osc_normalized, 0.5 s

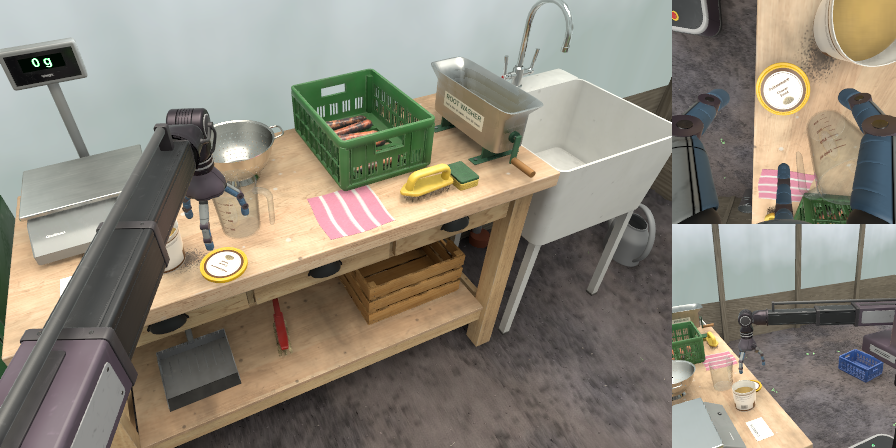R 383 743 1018, 0 0 -100, 37 93 0, 132, tips 0 -74 146, 64 37 147, -64 37 146. Camera 315 -136 1720, 29 70 -65, 91 -41 -3

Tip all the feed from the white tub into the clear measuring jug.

[-0.265, 0.158, -0.001, 0.000, 0.001, 0.210, -0.94, 0.000, -0.015, -0.003, 0.006, 0.008, 0.000, -0.015, 0.012, -0.005]
